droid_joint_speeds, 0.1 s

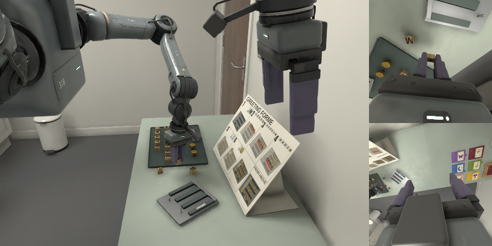R joints -26 142 33 97 -70 37 135, 512 -358 532, 15 -1 -99, -1 -100 1, 94. L joints 84 37 -125 109 -53 -11 -80, 360 188 86, -7 -5 -100, -84 -53 9, 21. Torso joints 699. Base. Camera 348 -714 697, 4 89 -45, 100 -6 -2

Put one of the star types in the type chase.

[0.00, 0.00, 0.00, 0.00, 0.00, 0.00, 0.00, 0.00, 0.08, -0.52, -0.01, -0.41, -0.18, 0.39, -1.71, 0.88, 0.001, 0.000, 0.000, 0.00]
